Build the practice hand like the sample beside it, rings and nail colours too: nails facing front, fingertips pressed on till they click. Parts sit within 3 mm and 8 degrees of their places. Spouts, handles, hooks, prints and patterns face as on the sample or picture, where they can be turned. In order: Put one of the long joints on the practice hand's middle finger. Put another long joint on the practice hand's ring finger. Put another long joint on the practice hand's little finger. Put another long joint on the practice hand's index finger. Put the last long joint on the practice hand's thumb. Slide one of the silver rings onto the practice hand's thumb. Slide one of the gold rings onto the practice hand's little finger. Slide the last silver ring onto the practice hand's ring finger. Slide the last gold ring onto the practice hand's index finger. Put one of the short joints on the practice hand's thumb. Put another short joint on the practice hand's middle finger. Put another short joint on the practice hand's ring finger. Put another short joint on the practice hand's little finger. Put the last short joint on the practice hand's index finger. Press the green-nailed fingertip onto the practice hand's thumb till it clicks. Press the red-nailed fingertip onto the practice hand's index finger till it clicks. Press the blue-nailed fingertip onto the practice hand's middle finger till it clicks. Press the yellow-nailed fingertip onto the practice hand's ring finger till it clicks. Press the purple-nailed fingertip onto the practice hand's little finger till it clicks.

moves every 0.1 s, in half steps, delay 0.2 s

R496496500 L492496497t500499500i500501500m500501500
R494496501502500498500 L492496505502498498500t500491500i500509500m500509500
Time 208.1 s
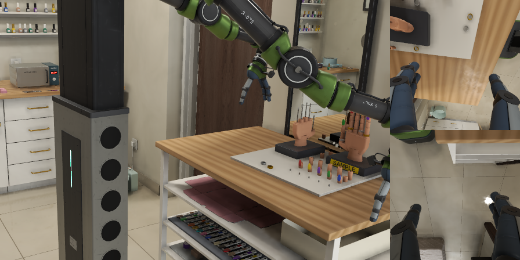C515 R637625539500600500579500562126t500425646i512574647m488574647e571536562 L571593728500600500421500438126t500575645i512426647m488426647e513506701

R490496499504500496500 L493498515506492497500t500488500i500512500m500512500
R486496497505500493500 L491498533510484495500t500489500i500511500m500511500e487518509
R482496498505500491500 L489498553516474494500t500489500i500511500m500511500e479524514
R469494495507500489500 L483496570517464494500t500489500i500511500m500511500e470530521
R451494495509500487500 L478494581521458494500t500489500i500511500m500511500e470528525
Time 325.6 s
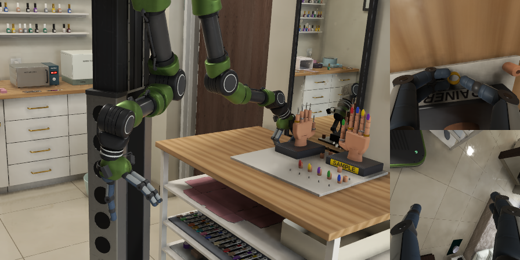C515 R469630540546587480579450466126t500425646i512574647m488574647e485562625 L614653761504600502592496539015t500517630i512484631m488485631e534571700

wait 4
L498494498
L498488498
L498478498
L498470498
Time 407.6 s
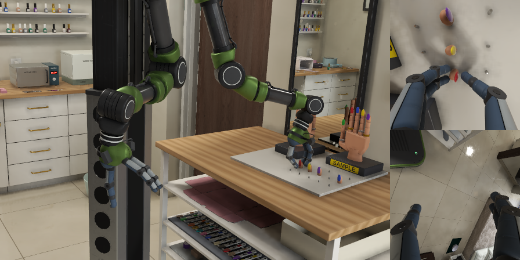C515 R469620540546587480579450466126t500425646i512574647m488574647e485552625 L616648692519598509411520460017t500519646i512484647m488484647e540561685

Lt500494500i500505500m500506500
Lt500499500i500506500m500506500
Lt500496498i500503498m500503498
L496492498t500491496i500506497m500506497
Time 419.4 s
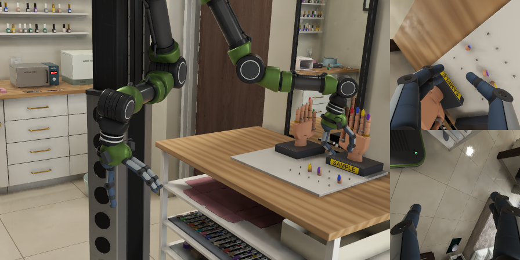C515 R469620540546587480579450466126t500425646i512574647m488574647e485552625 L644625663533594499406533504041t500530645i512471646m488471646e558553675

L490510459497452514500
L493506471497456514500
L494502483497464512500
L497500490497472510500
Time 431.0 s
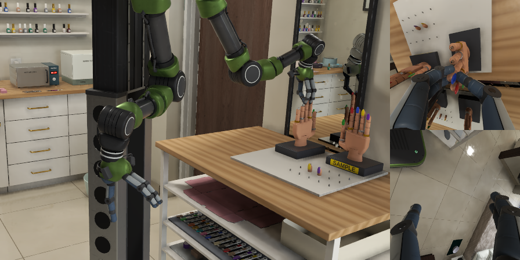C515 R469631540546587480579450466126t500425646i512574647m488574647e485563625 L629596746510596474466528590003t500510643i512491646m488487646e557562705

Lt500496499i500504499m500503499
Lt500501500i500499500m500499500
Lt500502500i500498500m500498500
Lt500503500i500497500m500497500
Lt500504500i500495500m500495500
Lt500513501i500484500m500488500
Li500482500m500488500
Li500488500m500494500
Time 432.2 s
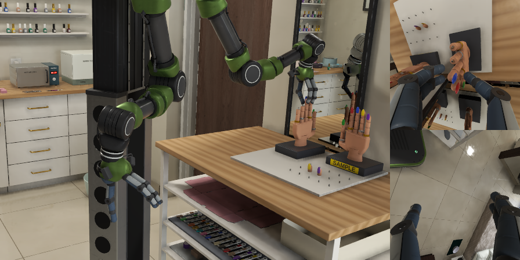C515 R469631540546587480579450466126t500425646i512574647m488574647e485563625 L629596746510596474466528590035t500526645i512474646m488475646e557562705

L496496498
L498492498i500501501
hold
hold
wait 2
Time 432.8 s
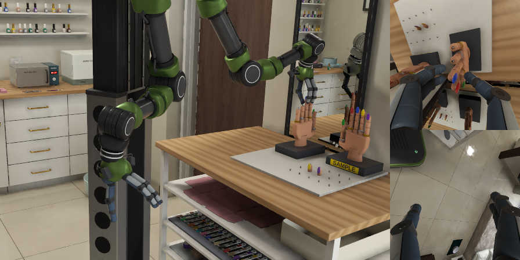C515 R469631540546587480579450466126t500425646i512574647m488574647e485563625 L629595746510596474466528590034t500526645i512475647m488475646e557562705

R498496498 L496492500
R498482498e500482500 L496480500e500482500
R498464498e500464500 L496462500e500464500
R496448500e500448500 L498446498e500448500
R496444500e500442500 L498442498e500444500
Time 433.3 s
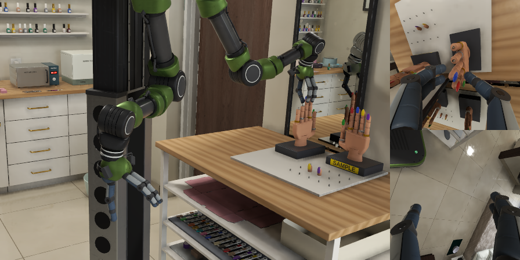C515 R469628540546587480579450466126t500425646i512574647m488574647e485561625 L629593746510596474466528590034t500526645i512475647m488475646e557560706

R496450500e500446500 L496448498e498446498
R498466498e500462500 L496464498e498462498
R498484498
hold
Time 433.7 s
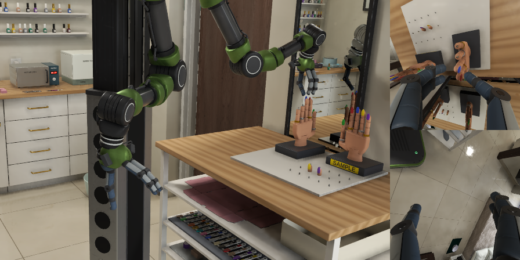C515 R469620540546587480579450466126t500425646i512574647m488574647e485553625 L629584746510596474466528590034t500526645i512475647m488475646e557552705

hold
hold
L500480496498504498500t500503500i500496500m500497500
L501468490494506497500
L509466469487506495500t500503500
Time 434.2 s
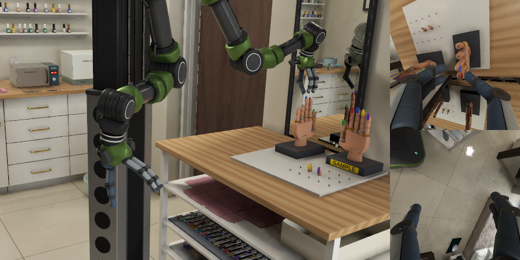C515 R469620540546587480580450466126t500425646i512574647m488574647e485552625 L629584746510596474466528590035t500527645i512475647m488474646e557551705

L514482444483502494500
L517514414479494492500
L515544392479484492500
L508568381481472492500
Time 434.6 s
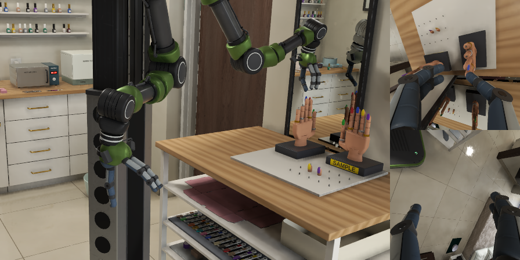C515 R469620540546587480579450466126t500425646i512574647m488574647e485552625 L631581739512593466469536588041t500530645i512471647m488472647e557551705

L499580377485464493500
L492586382489458493500
L486588387491454495500
L481586395494450497500
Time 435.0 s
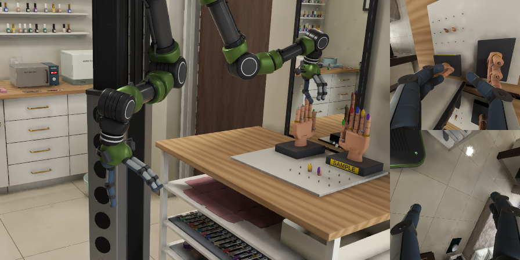C515 R469620540546587480580450466126t500425646i512574647m488574647e485552625 L633594718524589462454545577041t500530645i512471647m488472647e550556697

L478580404498448498500
L477574414500448500500
L476570422502448502500
L475566430502448502500
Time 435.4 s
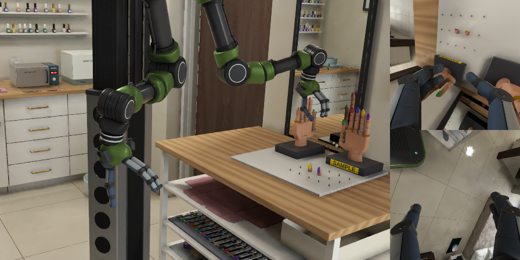C515 R469620540546587480579450466126t500425646i512574647m488574647e485552625 L631605705533588467438547563041t500530645i512471647m488472647e541560690

L475562436502450504500
L476558444503450506500
L479554450505450508500
L479552456503448510500
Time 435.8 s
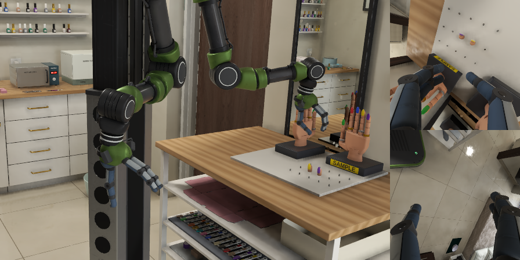C515 R469620540546587480580450466126t500425646i512574647m488574647e485552625 L628616694539590479422545544041t500530645i512471647m488472647e534562685

L482550460503450510500
L484546465503450512500
L485546469503450512500
L487544473501450514500
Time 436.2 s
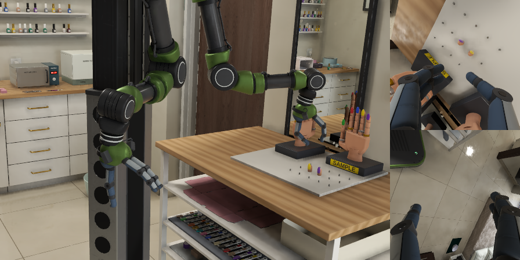C515 R469620540546587480579450466126t500425646i512574647m488574647e485552625 L625625687538592493410538518041t500530645i512471647m488472647e533563683

L488542477501450514500
L490540481500450516500
L490540485498452516500
L493538489498454516500
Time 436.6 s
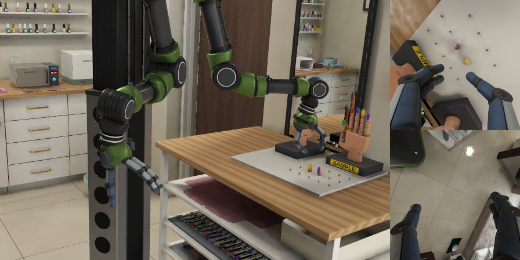C515 R469620540546587480579450466126t500425646i512574647m488574647e485552625 L623631684532595502405532496041t500530645i512471647m488472647e537562682

L493536493495456515500
L498528496497462512500
L498522498497472510500
L498512498499482506500
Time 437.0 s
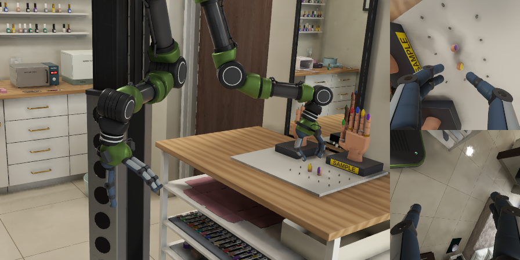C515 R469620540546587480579450466126t500425646i512574647m488574647e485552625 L623638683522597508407523471041t500530645i512471647m488472647e542560682

hold
L498500500
hold
hold
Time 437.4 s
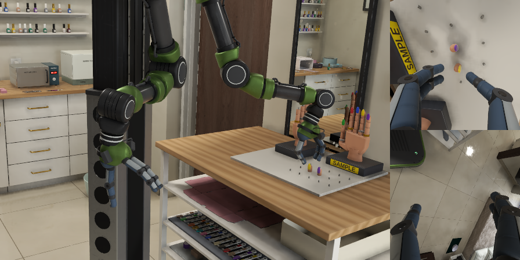C515 R469620540546587480579450466126t500425646i512574647m488574647e485552625 L623639683519598508409521465041t500530645i512471647m488472647e544560683

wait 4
L498498500
hold
hold
L498516500t500495500i500506500m500505500
L496532498498502500500
L496542498t500495500i500506500m500505500
L496540498t500495500i500506500m500505500
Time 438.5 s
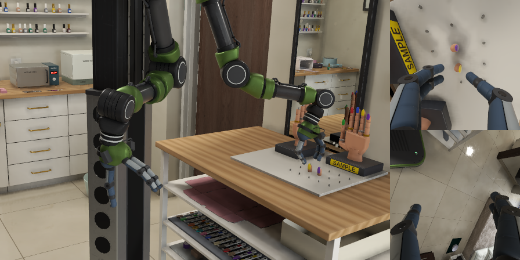C515 R469620540546587480579450466126t500425646i512574647m488574647e485552625 L623640683520598508409521465037t500527646i512474647m488474647e545559683

L496532498t500495500i500506500m500505500
L496522498t500495500i500506500m500505500
Lt500495500i500506500m500505500
Lt500495500i500506500m500505500
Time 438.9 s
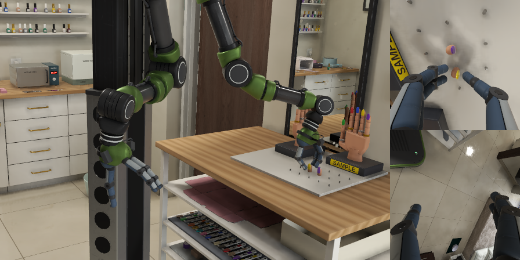C515 R469620540546587480579450466126t500425646i512574647m488574647e485552625 L622647683519598507408521466024t500521645i512481647m488480647e547559683

Lt500495500i500506499m500505500
Lt500495500i500506499m500505500
Lt500495500i500506500m500505500
Lt500500499i500501500m500505500
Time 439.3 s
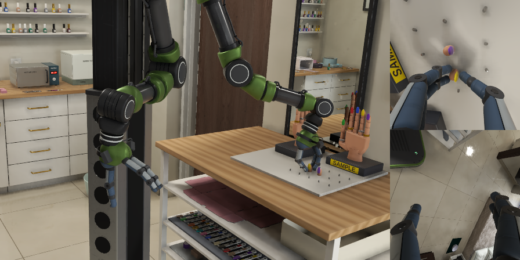C515 R469620540546587480579450466126t500425646i512574647m488574647e485552625 L622648683519598507408521466011t500515646i512488647m488486647e547559683

Lt500497499i500502499m500502499
L498498500t500491496i500506496m500505497
L498490500t500488496i500507497m500506497
L498480500t500490496
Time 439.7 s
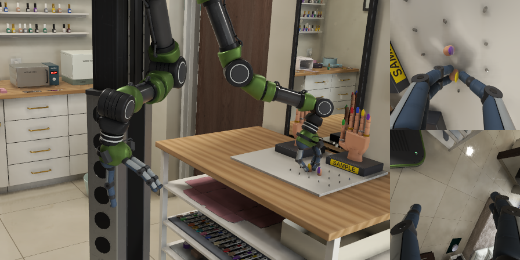C515 R469620540546587480579450466126t500425646i512574647m488574647e485552625 L622648683519598507408521466009t500515646i512489647m488488647e547559683

L498474500500506498500
L498472500502514496500i500507497
L494472503503526492500m500507498
L492472503503536488500
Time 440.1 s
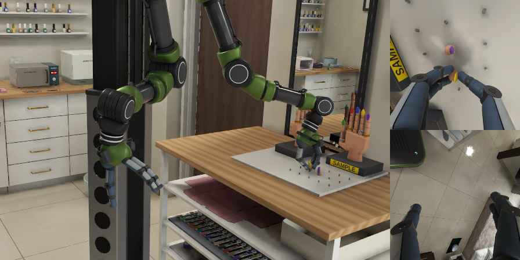C515 R469620540546587480579450466126t500425646i512574647m488574647e485552625 L623645683520598507408521467007t500512645i512489646m488488646e545559683

L490470505503544486500
L489468507503548486500
L487466511501548486500
L484464516501548486500
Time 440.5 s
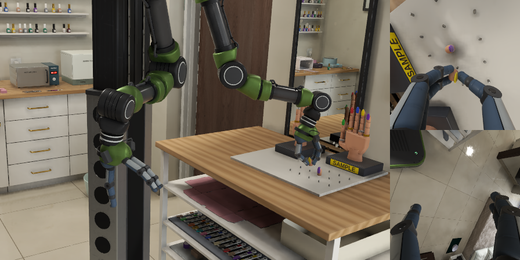C515 R469620540546587480579450466126t500425646i512574647m488574647e485552625 L622641683527596504405527485007t500513645i512490646m488488646e539561682

L482462520501550488500
L480460524499550488500
L479456530499550488500
L477454535497550490500
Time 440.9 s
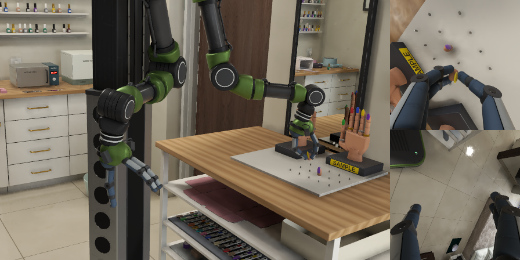C515 R469620540546587480579450466126t500425646i512574647m488574647e485552625 L620634686534594494407535514007t500513645i512490646m488488646e531563683

L478448540497550490500
L477446547497550492500
L476440555497550494500
L477436565500550496500
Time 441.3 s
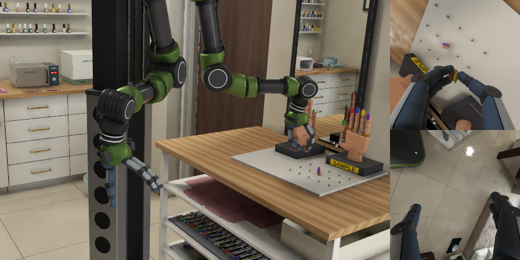C515 R469620540546587480579450466126t500425646i512574647m488574647e485552625 L617628691536592484415540535007t500513645i512490646m488488646e525564684

L480428576500550498500
L485422588502550500500i500508497m500508497
L492414599502548502500
L499412609504546504500
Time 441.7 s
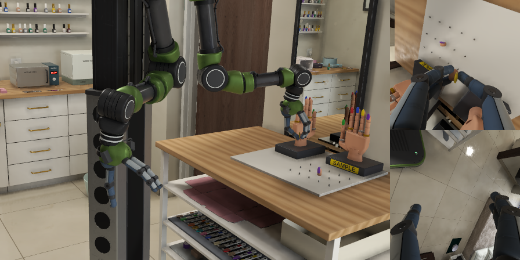C515 R469620540546587480579450466126t500425646i512574647m488574647e485552625 L613618701533591474428542556007t500513645i512490646m488488646e525564685

L510410614509544507500t500490496i500509497m500509496
L520412617511540509500t500489495i500510496
L532414617515538509500t500488495m500510496
L542420614517534508500t500489495i500509496m500508496
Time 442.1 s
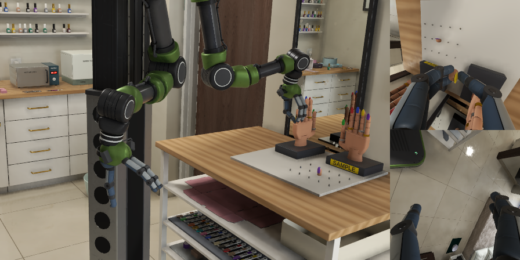C515 R469620540546587480579450466126t500425646i512574647m488574647e485552625 L614604717524592469444539573006t500513645i512490646m488489646e534562691

L551426605519534510500t500492497i500507497m500506497
L552436593521532510500
L541452566519530508500
L526470540515524505500
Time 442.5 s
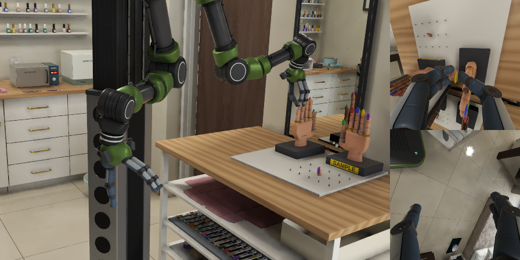C515 R469620540546587480579450466126t500425646i512574647m488574647e485552625 L620592735513595473457530585006t500512645i512490646m488488646e548557699

L510484517510514503500
L503492506
hold
hold
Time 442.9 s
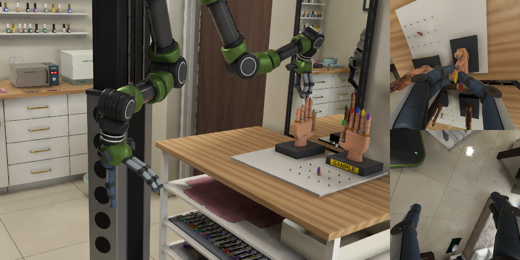C515 R469620540546587480579450466126t500425646i512574647m488574647e485552625 L625588743507598480468521592006t500513645i512490646m488488646e552554701

hold
L496508496502498500500
L493516495502496500500
L491524495502494500500
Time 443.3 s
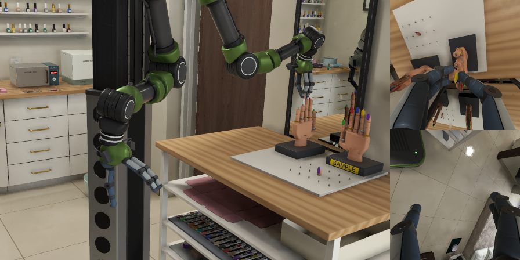C515 R469620540546587480580450466126t500425646i512574647m488574647e485552625 L625588743507598480468521592006t500513645i512490646m488488646e552554701

L493526495
L496524496
L496520498
L498516498
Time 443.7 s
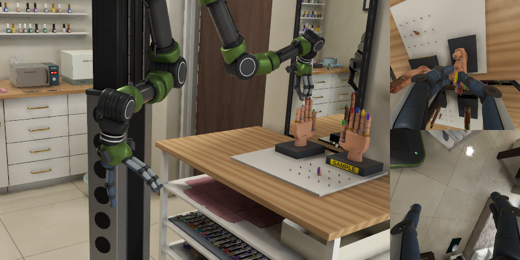C515 R469620540546587480579450466126t500425646i512574647m488574647e485552625 L624592742507598481465520592006t500513645i512490646m488488646e551555700

L496512498
hold
hold
L496502498t500491497i500508497m500508498
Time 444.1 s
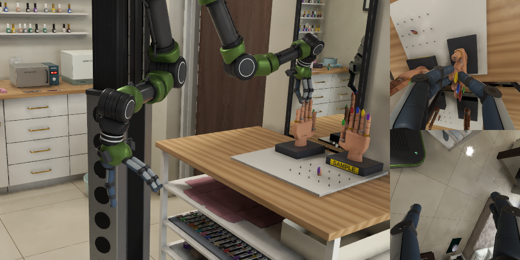C515 R469620540546587480580450466126t500425646i512574647m488574647e485552625 L624594742507598481465520592006t500513645i512490646m488488646e550555700

Lt500489496i500509496m500509497
Lt500488495i500510496
hold
Lt500486494i500512495m500511495
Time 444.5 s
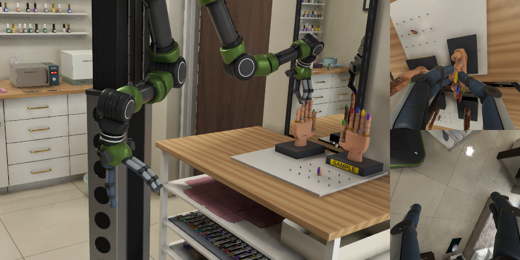C515 R469620540546587480579450466126t500425646i512574647m488574647e485552625 L624595742507598482465520592006t500512645i512490646m488489646e550555700

L498502498t500484492i500514494m500513494
L498506498
L498510500498500498500
L496516500496500498500
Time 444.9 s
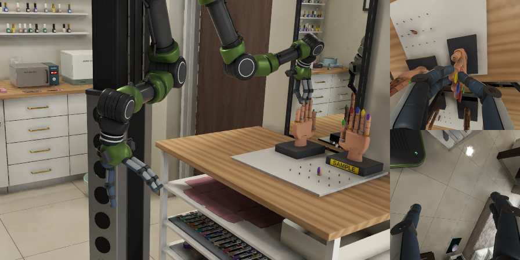C515 R469620540546587480579450466126t500425646i512574647m488574647e485552625 L624595742507598482465520592005t500512644i512490646m488489645e550555700

L496520500494500497500
L498524500492500497500
L498528500490500497500
L498530500490500497500
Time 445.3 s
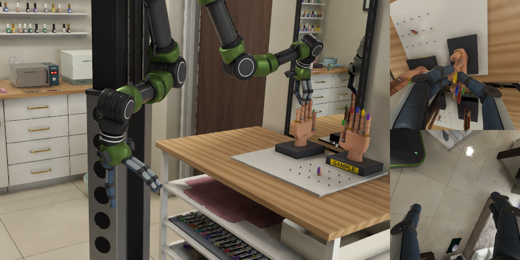C515 R469620540546586480579450466126t500425646i512574647m488574647e485552625 L624596742509598480466522591004t500511644i512490646m488489645e550555700

L498528500
L498528500
L498528498
L500524498500500502500
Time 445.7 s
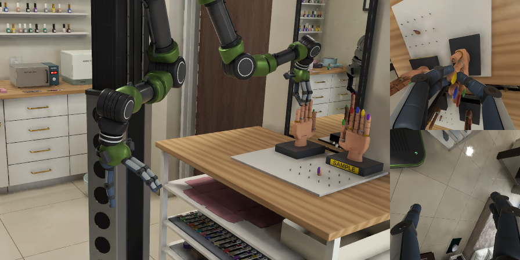C515 R468620540546586480579450466126t500425646i512574647m488574647e485552625 L624597742511596475466527590003t500509642i512490646m488488645e549555701

L500518498
L500510496
L500502496
L500498498
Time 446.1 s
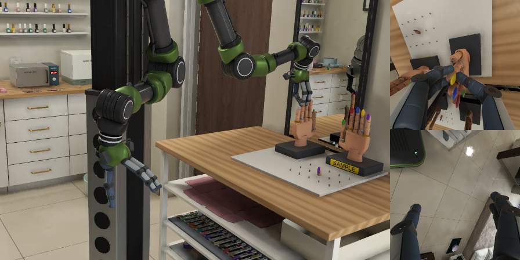C515 R468620540546586480579450466126t500425646i512574647m488574647e485552625 L624598743511596475466527590003t500509642i512490646m488488645e549555701

L498496498
hold
L498498498
Lt500485493i500513495m500513496
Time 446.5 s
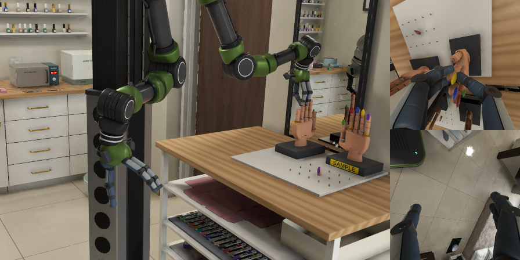C515 R469620540546587480579450466126t500425646i512574647m488574647e485552625 L624597742510596475466527590003t500510643i512490646m488488645e549556701

Lt500487495i500511496m500511497
Lt500489495i500509496m500509497
Lt500488495i500510496m500510496
Lt500486493i500511495m500511495
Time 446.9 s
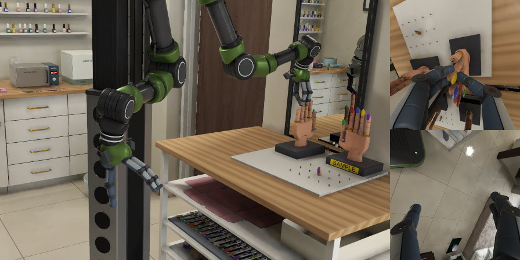C515 R469620540546587480579450466126t500425646i512574647m488574647e485552625 L624597742510596475466527590004t500510644i512490646m488488646e549556701

L498498498t500488495i500510496m500510496
Lt500486493i500511495m500511495
Lt500484492i500513494m500513495
Lt500489495i500508496m500509497
Lt500490496i500508497
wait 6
Lt500494498i500504499m500504499
Lt500499500i500501500m500501500
Lt500502500i500499500m500499500
Lt500503500i500497500m500497500
Lt500504500i500496500m500496500
Lt500509500i500489500m500491500
Lt500514501i500480500m500482500
Lt500513501i500480499m500485500
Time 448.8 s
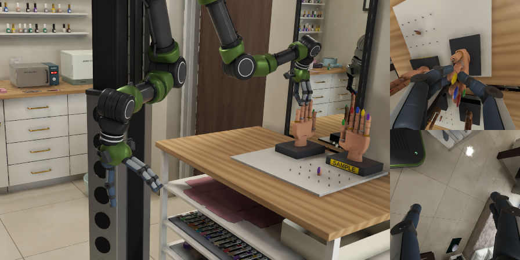C515 R469620540546587480579450466126t500425646i512574647m488574647e485552625 L624597742510596475466527590011t500515644i512488646m488485646e549556701

L496498498i500490500m500492500
Li500498500m500499500
hold
Li500502500
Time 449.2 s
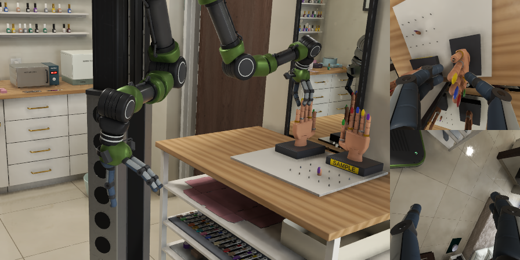C515 R469620540546587480579450466126t500425646i512574647m488574647e485552625 L624597742510596475466527590042t500528645i512469646m488470646e549556701

L498496498
L498494498
L496484498
L496468498502500500500
L484454498
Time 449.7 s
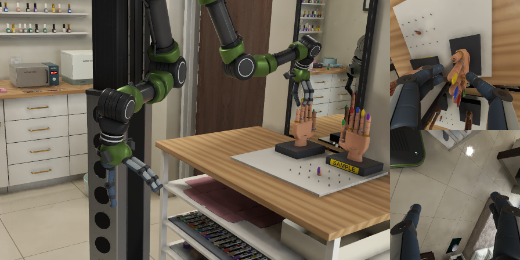C515 R469620540546587480580450466126t500425646i512574647m488574647e485552625 L624596742510596475466527590041t500529645i512471646m488471646e549556701

L462446498
L431462493498494500500
L400490486496482498500
L386524472492470497500
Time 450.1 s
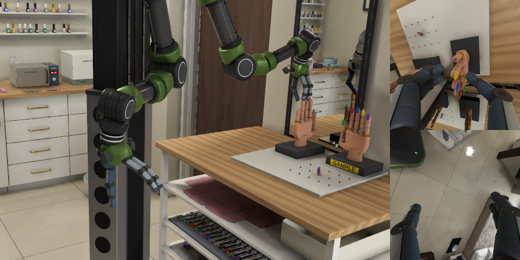C515 R469620540546587480580450466126t500425646i512574647m488574647e485552625 L620590742510596476466526590041t500529645i512471646m488471646e547557700

L387552457490460497500
L406568443489456495500
L427576433489452495500
L450578425491450495500
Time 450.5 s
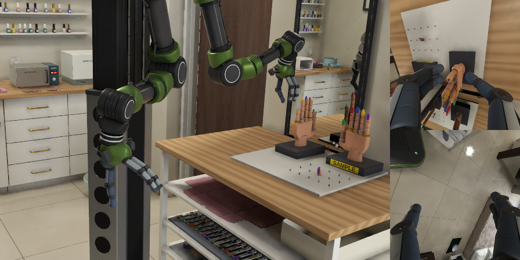C515 R469620540546587480579450466126t500425646i512574647m488574647e485552625 L603596736517595474450531581041t500529645i512471646m488471646e532562694

L469578417491450495500
L487576411493450495500
L500572407495450494500
L514570402495450494500
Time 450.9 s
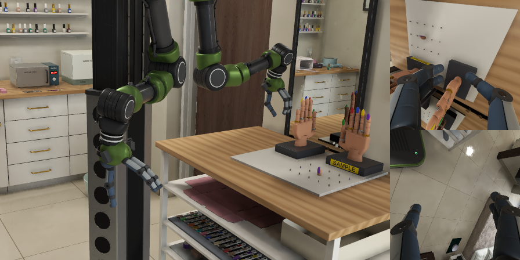C515 R469620540546587480579450466126t500425646i512574647m488574647e485552625 L598609722528593476430537561041t500529645i512471646m488471646e520565686

L526566399498448496500
L538564398498448496500
L547562395498448498500
L555558394498448500500
